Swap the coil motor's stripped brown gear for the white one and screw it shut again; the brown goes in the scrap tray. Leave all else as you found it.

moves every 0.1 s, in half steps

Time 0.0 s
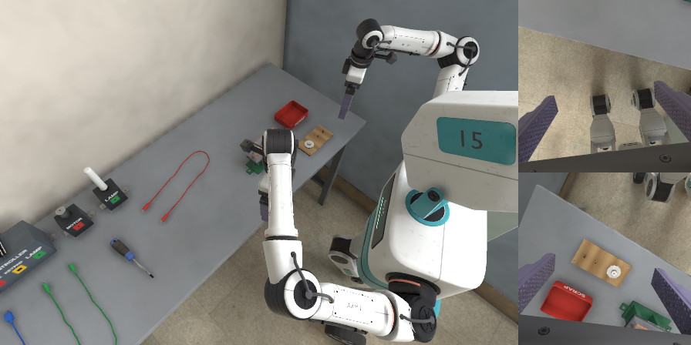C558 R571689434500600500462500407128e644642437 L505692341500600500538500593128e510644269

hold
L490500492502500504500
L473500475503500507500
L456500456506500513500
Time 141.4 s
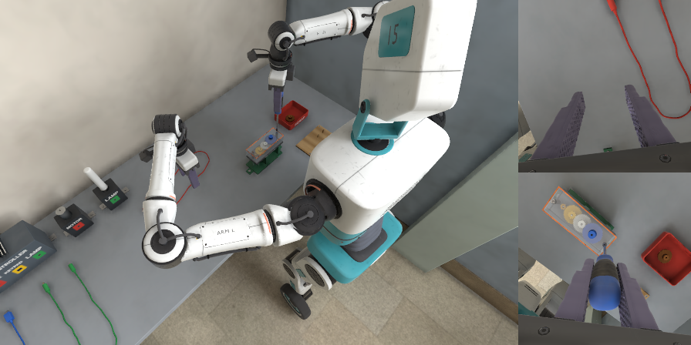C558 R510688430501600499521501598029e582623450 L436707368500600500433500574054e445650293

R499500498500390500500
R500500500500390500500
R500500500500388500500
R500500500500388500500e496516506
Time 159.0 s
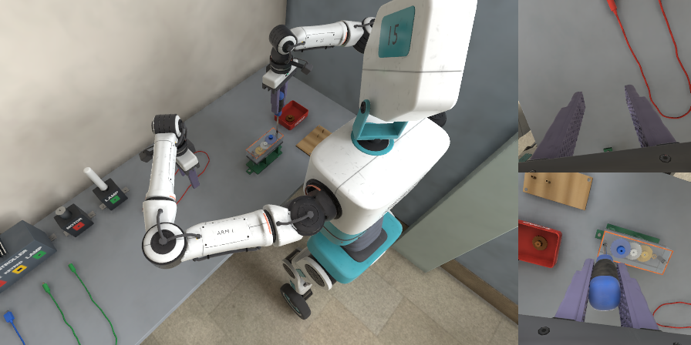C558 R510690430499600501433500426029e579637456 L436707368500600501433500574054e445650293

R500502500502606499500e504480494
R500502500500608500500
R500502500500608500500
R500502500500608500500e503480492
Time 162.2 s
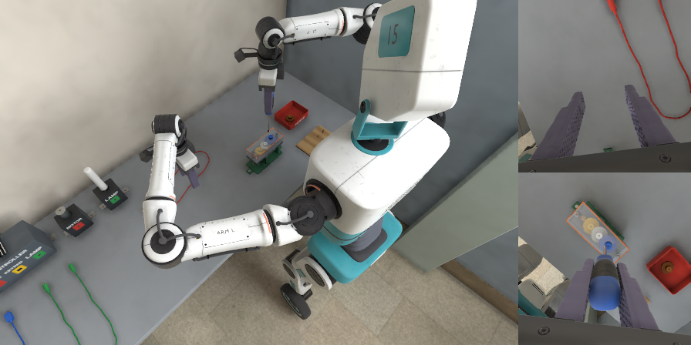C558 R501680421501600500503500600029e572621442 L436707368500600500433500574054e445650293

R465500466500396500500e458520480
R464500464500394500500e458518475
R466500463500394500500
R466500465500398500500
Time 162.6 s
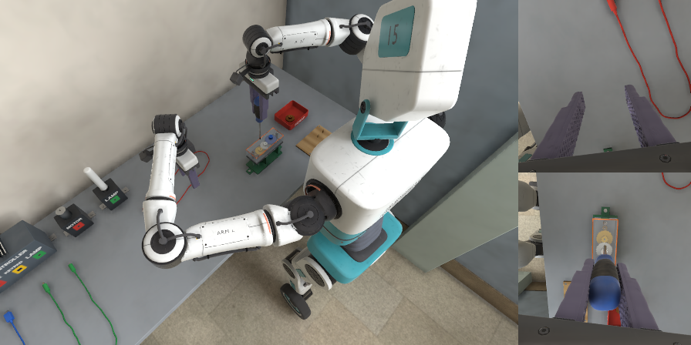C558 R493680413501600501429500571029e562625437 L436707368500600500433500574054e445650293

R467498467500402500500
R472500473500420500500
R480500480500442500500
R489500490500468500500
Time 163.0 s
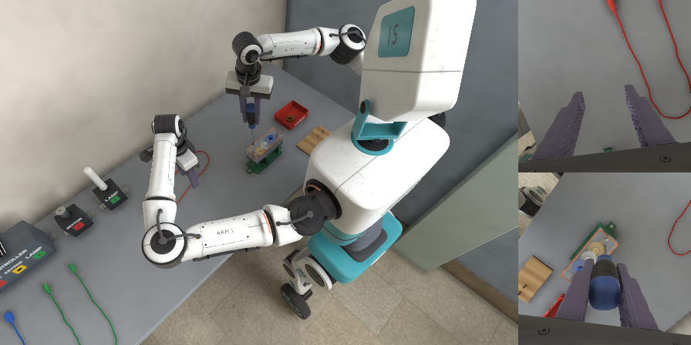C558 R487680406501600501402501517029e556628431 L436707368500600500433500574054e445650293

hold
hold
hold
R502514499500500500500
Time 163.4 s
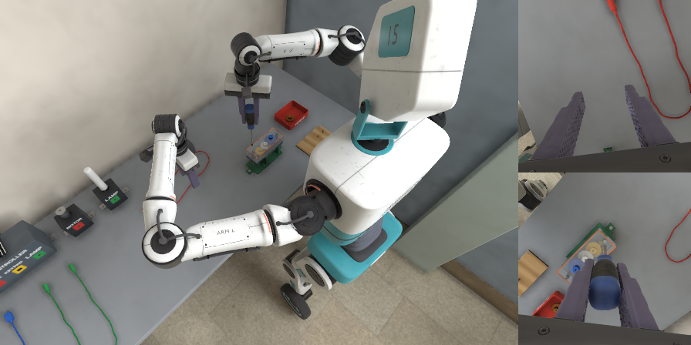C558 R487680406500600501401500513029e555628430 L436707368500600500433500574054e445650293

R503528501
R503534501
R501534502
R500528500
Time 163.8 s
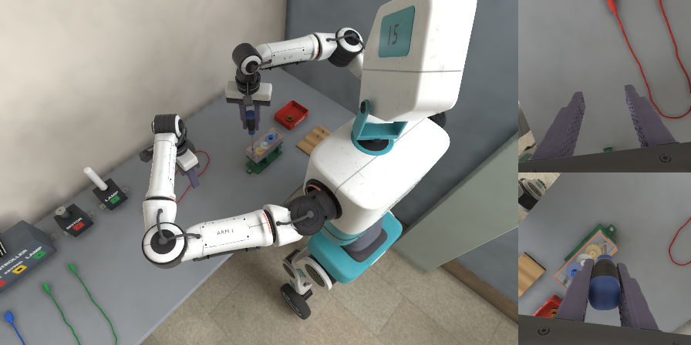C558 R487688406501600501401500513029e555632433 L436707368500600500433500574054e445650293

R500520500500506500500
R500510500500546500500
R500506500500590500500
R500506500500608500500
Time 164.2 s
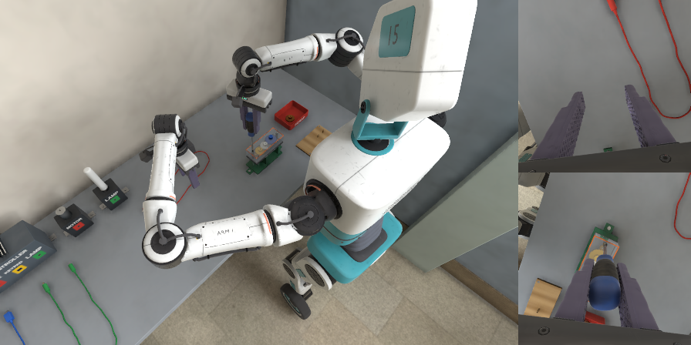C558 R487689406501600501417500556029e556632433 L436707368500600501433500574054e445650293

R500504500500612500500e503482492
R500504500500612500500
R500504500500612500500
R500504500500612500500
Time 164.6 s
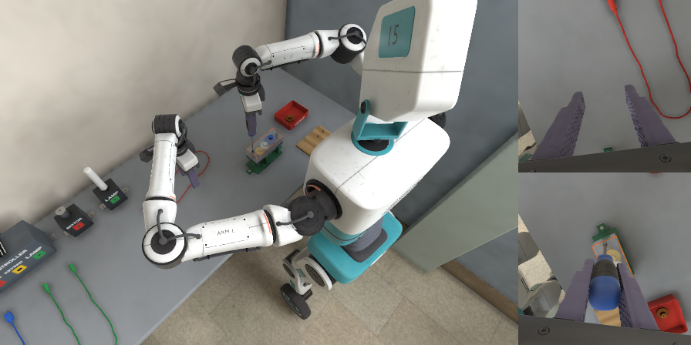C558 R487689406501600499488501599029e557628432 L436707368500600500433500574054e445650293

R500504500499612498500
R500504500501612497500
R500504500502612499500
R502504499502610499500e508474488
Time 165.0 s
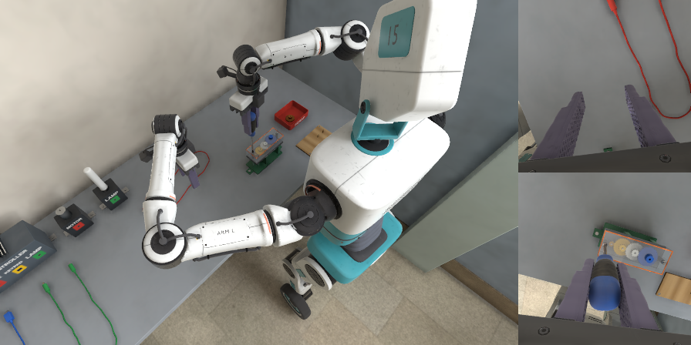C558 R487689406500600498567501574029e558625431 L436707368500600501433500574054e445650293

R500504500500612500500
R500504500502612499500
R500504500501610497500
R500504500501612497500
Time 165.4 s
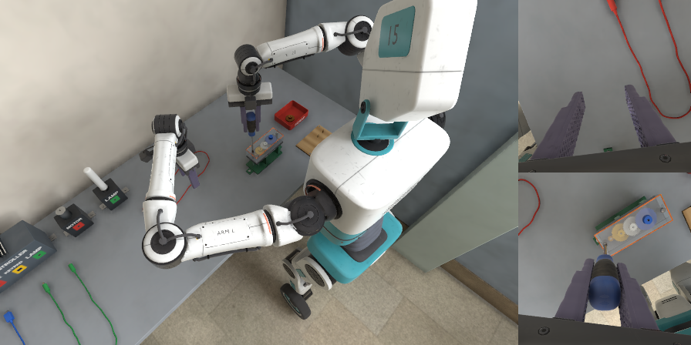C558 R487689406499600498600501499029e560619428 L436707368500600500433500574054e445650293

R500504500502604499500
R500504500502564499500
hold
hold
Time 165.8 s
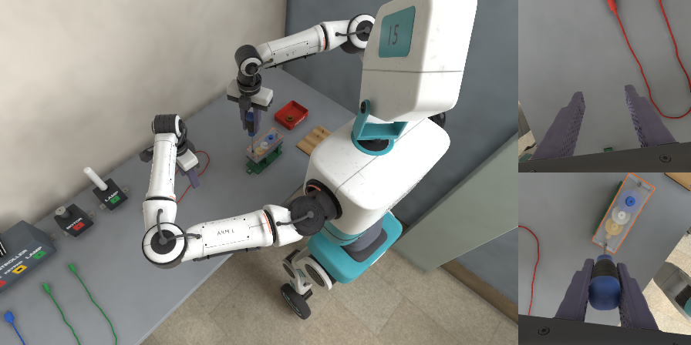C558 R487689406499600499592500460029e560616425 L436707368500600500433500574054e445650293

R501504502500500500500
hold
R501502502500498500500
R501496502500492500500
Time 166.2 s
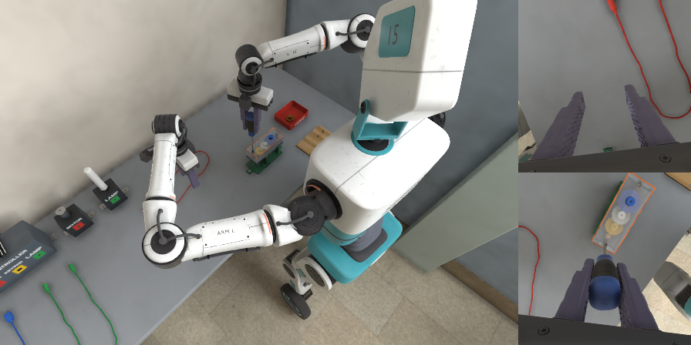C558 R487689406499600498592500461029e560616426 L436707368500600500433500574054e445650293

R501488502498478501500
R501488502498442501500
R500496500500406500500
R500500500502392499500
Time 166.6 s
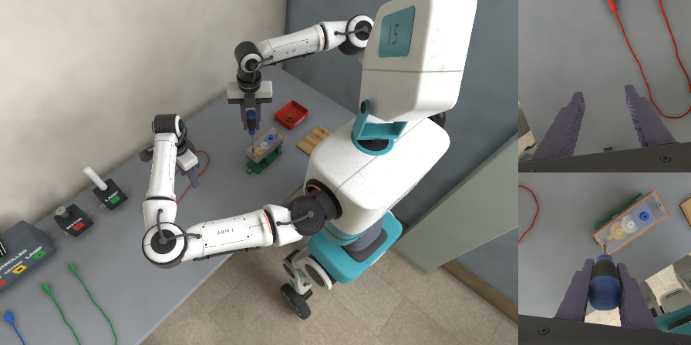C558 R487688407500600497599500513029e560619428 L436707368500600500433500574054e445650293

R500500500500390500500
R502500499500390500500e492516506
R500500500500390500500
R500498500500388500500
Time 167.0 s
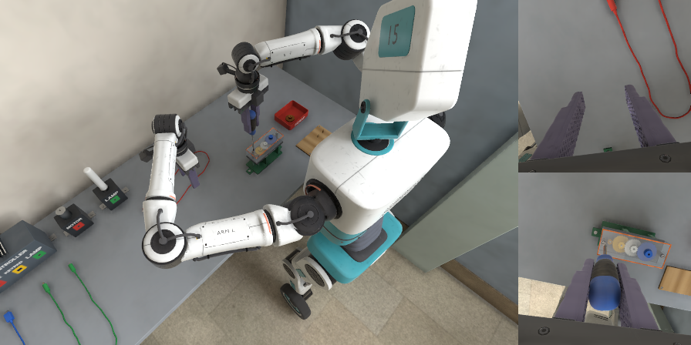C558 R487688406502600498564500577029e558623429 L436707368500600500433500574054e445650293

R500500500500388500500
R500500500500390500500
R500500500500390500500
R500500500498388501500
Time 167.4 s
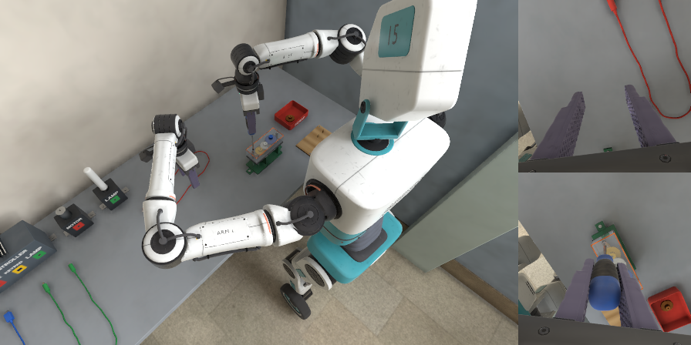C558 R487688407503600501484500599029e556627431 L436707368500600500433500574054e445650293

R500500500500388500500
R498500501500390500500
R500500500499390498500
R500500500499390498500e502508505
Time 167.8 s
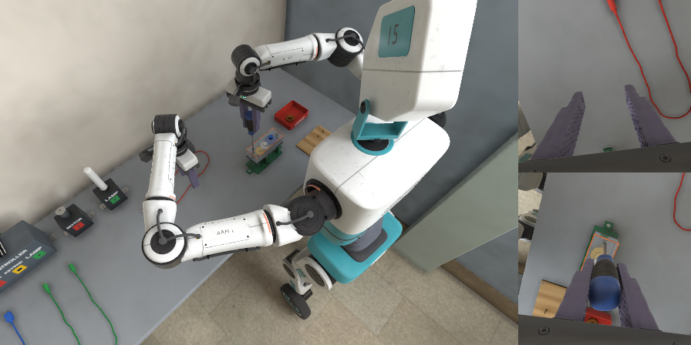C558 R487688407502600502410500544029e555631432 L436707368500600500433500574054e445650293

R500500500500388500500
R500498500500388500500
R500500500500390500500
R500500500500390500500
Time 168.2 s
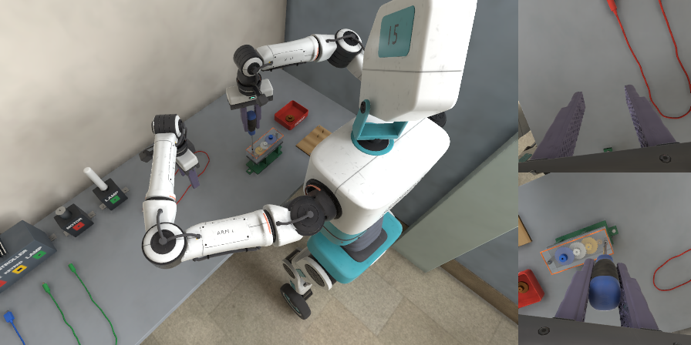C558 R487688407499600503408500461029e555633434 L436707368500600500433500574054e445650293

R500500500500388500500
R500500500500388500500
R500500500500398500500
R500506500500436500500
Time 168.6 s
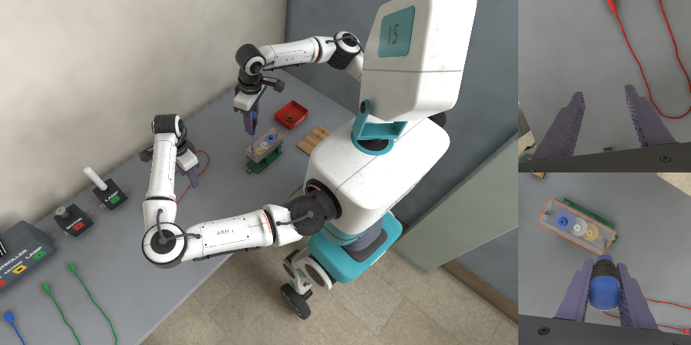C558 R487688407497600501463500407029e556636436 L436707368500600500433500574054e445650293

R500514500500486500500
R500510500502546499500
R499504503502592499500
R499502503502610499500
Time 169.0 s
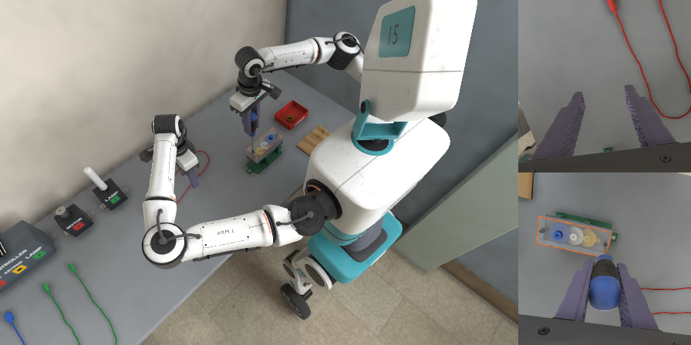C558 R487689406499600501427500431029e555637436 L436707368500600501433500574054e445650293

R501502502503612501500e502478490
R501502502503612501500
R500502504502614499500
R500502504502614499500
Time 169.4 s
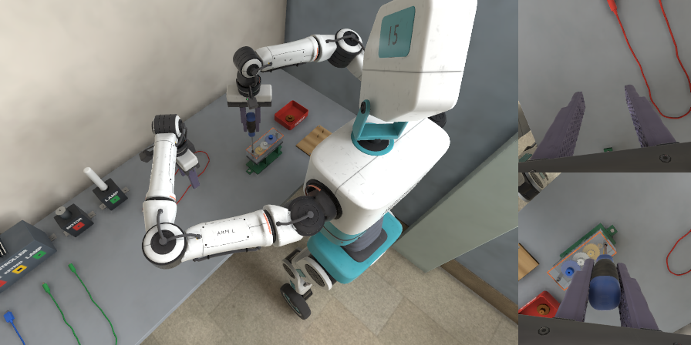C558 R487689406500600501401500512029e556633434 L436707368500600500433500574054e445650293

R501502502504612498500
R501502502504612498500
R501502502504612498500
R502502504504612498500
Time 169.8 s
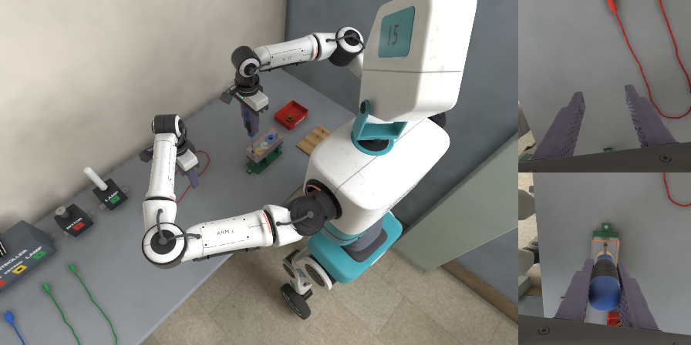C558 R487689406502600500444501583029e556631432 L436707368500600501433500574054e445650293

R503502503504614498500
R503502503504614498500
R503502501503612497500e504480489
R501502502501612497500
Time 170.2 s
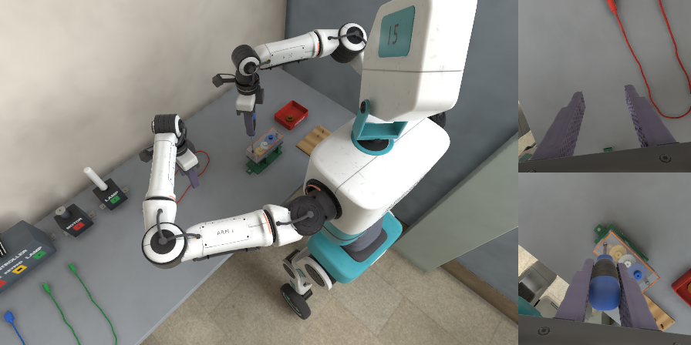C558 R487689406502600498528501596029e557627431 L436707368500600501433500574054e445650293

R503502501501612497500
R503502501501612497500
R502502499501614497500
R502502499501614497500
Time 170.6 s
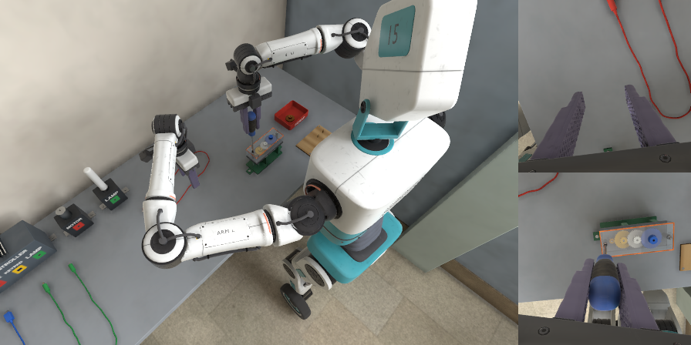C558 R487689406500600497591501540029e559623431 L436707368500600500433500574054e445650293

R500502500501612497500e507474481
R500502500501612497500
R500502500501604497500
R500502500502564499500
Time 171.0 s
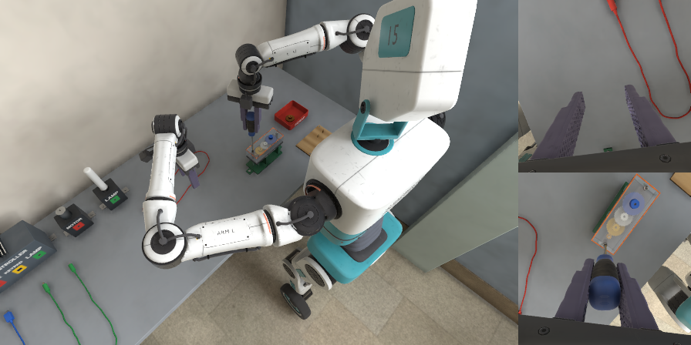C558 R487689406498600497593500464029e561618427 L436707368500600501433500574054e445650293

R500502500502522499500
hold
hold
R501496502500492500500
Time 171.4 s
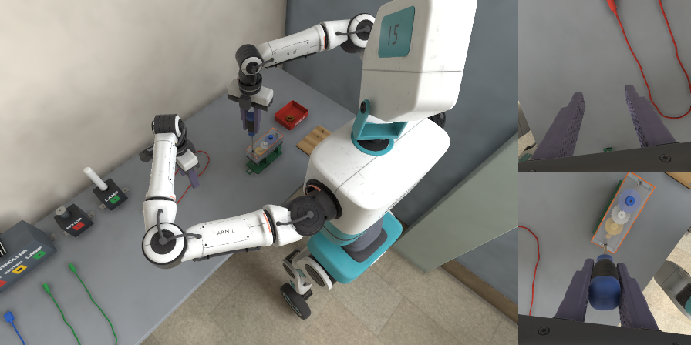C558 R487689406498600498592500460029e561617426 L436707368500600501433500574054e445650293

R501488502500476500500
R501488502499440498500
R500494500500406500500
R499500498498392501500
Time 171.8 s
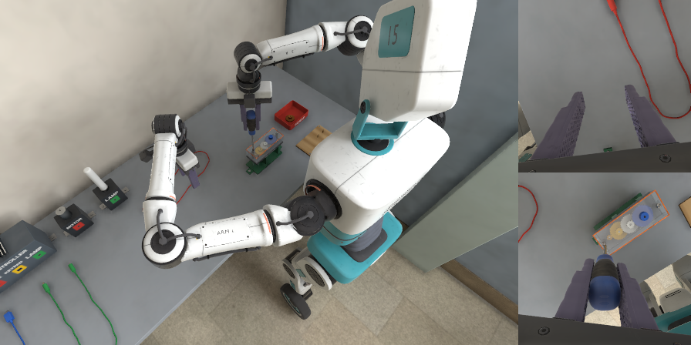C558 R487688406500600497599500513029e560619428 L436707368500600500433500574054e445650293

R500500500498390501500
R500500500500390500500
R500500500500390500500
R500500500500388500500
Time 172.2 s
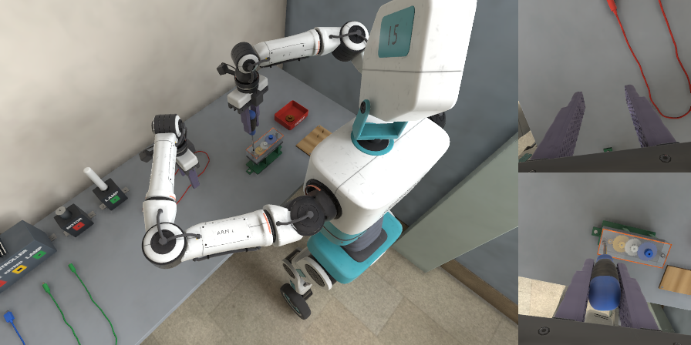C558 R487688407503600498556500583029e557625430 L436707368500600500433500574054e445650293

R500500500500388500500
R500500500500390500500e496510502
R500500500498390501500
R500500500500388500500
